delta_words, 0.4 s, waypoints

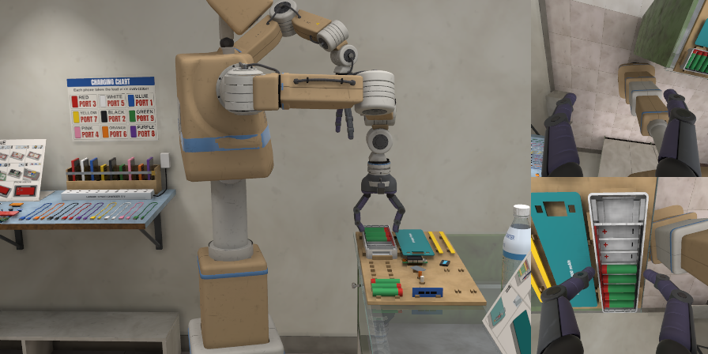R 287 517 1686, 0 100 0, -99 0 13, 72, tips 0 -45 146, 0 44 146. L 238 313 2049, 0 100 0, 16 0 -99, 126, tips 0 75 146, 0 -74 147. Base. Camera 580, -1 22 98, 100 3 0

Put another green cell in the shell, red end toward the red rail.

R left 7 up 4 near 72 cw 36 open 1t500499500i500501500 L near 2 B500500500
